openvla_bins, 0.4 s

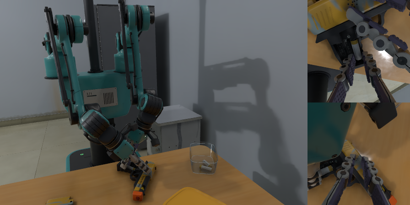R -32 237 795, 58 66 48, 46 22 -86, 18. L -107 236 860, -39 89 24, -37 9 -92, 19. Camera 483, -3 -97 -26

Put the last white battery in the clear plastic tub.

128 128 128 128 128 128 39 128 128 128 128 128 128 15
